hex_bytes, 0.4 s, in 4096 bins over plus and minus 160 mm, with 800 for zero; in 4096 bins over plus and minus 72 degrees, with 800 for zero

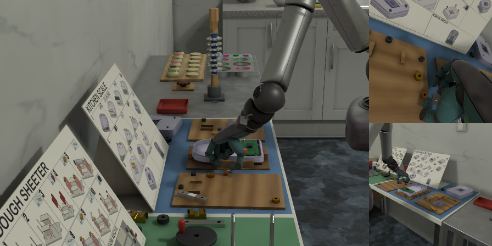R 95 615 1400, 0 100 0, -86 0 50, 12, tips 18 28 107, 17 66 107, 7 43 74, -10 40 66, -22 39 60. Base. Camera 641, -1 33 94, 100 2 0

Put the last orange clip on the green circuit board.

8037F7817800800800E08800800800800800800800800800800800800800800800800800800
